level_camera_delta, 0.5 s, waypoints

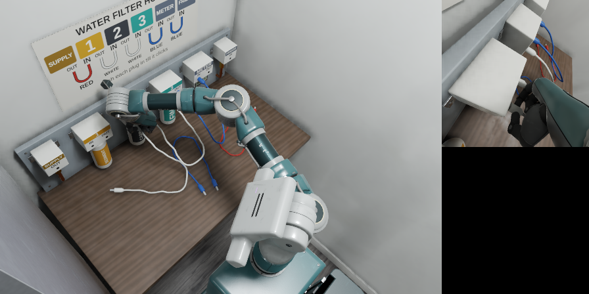R -197 965 696, -24 97 -9, 74 24 63, 1, tips 16 35 105, 18 58 108, 7 45 62, -10 43 55, -22 42 51. Base. Camera 1916, 8 83 55, 100 -9 0

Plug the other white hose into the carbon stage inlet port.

R505503500517503482499t504521488i504479485m500500500r500500500l500500499 B500500500
